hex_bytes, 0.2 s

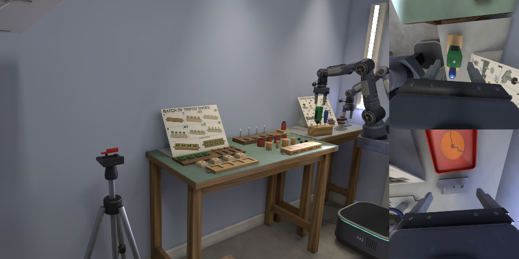R 1387 478 2585, 0 100 0, 83 0 56, 110. L 959 295 2206, 0 100 0, -41 0 91, 67. Base. Camera 548, 0 23 97, 100 -2 0

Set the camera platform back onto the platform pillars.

7FE800930800800800007800800800800800800650800800800
